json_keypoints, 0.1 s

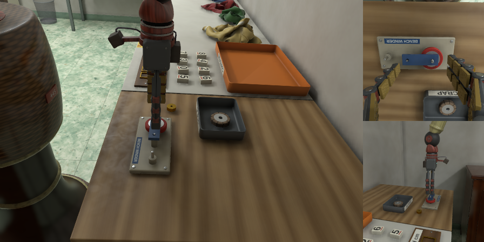R 496 -82 853, -1 0 -100, -12 99 0, 93. Camera 561 -575 1204, 0 79 -61, 100 5 6
{"arm": {"points": [497.2, -81.9, 972.6, 502.9, -138.5, 852.7, 489.7, -25.9, 852.5]}}

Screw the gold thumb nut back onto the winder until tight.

{"arm": {"points": [499.9, -68.3, 973.8, 512.6, -102.9, 853.8, 485.2, -34.9, 853.8]}}
